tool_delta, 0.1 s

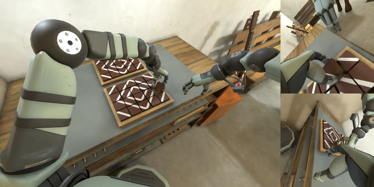R 250 423 337, 0 100 -1, -99 0 16, 66, tips 12 0 105, 20 78 105, 5 78 105, -8 33 56. L 96 444 405, -12 98 -19, -87 -19 -45, 45, tips 13 -10 105, 20 -67 105, 5 -67 105, -9 -36 47. Base. Camera 522, 0 79 62, 100 0 0

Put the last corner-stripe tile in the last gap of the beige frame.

R500500500500500500501t500501500i500499500m500500500r500500500 L501498512498500500485t501482498i499509499m500508498r500500500 B500500500
